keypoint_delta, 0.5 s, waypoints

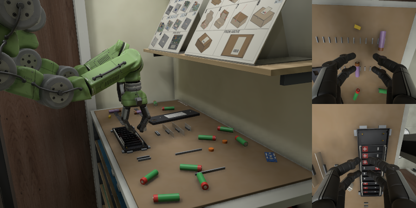R -94 358 1029, 0 100 0, -95 0 -32, 14, tips 18 -15 147, 18 15 147, -18 14 146, -18 -15 146. L -175 333 1403, 0 100 0, -32 0 95, 40, tips 18 28 147, 18 -27 147, -18 -27 147, -18 28 147. Base. Camera 1279, -1 25 97, 100 5 0

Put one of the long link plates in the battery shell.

R615504573505500500496500498t500500500i500500500m500500500r500500500 L501500501498501503501501495t500500500i500499500m500499500r500500500 B500500500
